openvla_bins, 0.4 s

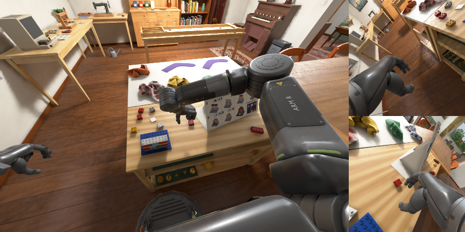R 54 17 621, -1 66 75, 82 -42 38, 54, tips 15 12 124, 24 82 125, 6 81 125, -10 40 66, -22 39 60. L -503 178 440, -1 66 75, 14 75 -65, 42, tips 15 -18 124, 24 -75 125, 7 -75 126, -10 -41 66, -21 -39 60. Base. Head -13 46. Camera 587, 1 -66 -75

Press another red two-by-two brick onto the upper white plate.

154 111 148 127 165 170 144 128 128 128 128 128 128 128 128 128 128 128 128 128 128 128 128 128 128 128 128 128 112 128 128 128 128 128 128 128 128 128 128 128 128 128 128 128 128 128 128 128 128
